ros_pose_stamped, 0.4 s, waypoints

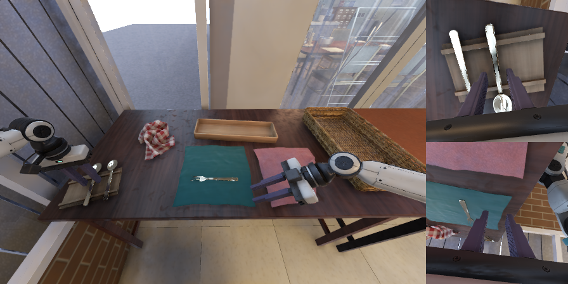R 378 -150 56, 1 75 -66, -100 2 0, 34. L 444 481 30, -1 -1 -100, -28 96 0, 37. Base. Head 0 45. Camera 152 0 532, 71 0 -70, 0 -100 0
right_pose: {position: {x: 0.3777, y: -0.1502, z: 0.0559}, orientation: {x: -0.639, y: 0.649, z: 0.288, w: 0.296}}
right_gripper: {position: 0.0342}
left_pose: {position: {x: 0.4443, y: 0.4811, z: 0.0295}, orientation: {x: 0.142, y: -0.990, z: 0.002, w: 0.005}}
left_gripper: {position: 0.0368}
base: {forward: 0.0000, left: 0.0000, turn_left: 0.000}
head: {pan: -0.002, tilt: 0.778}

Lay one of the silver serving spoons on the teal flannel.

right_pose: {position: {x: 0.3777, y: -0.1503, z: 0.0559}, orientation: {x: -0.639, y: 0.649, z: 0.289, w: 0.296}}
left_pose: {position: {x: 0.4441, y: 0.4811, z: 0.0207}, orientation: {x: 0.143, y: -0.990, z: 0.002, w: 0.004}}
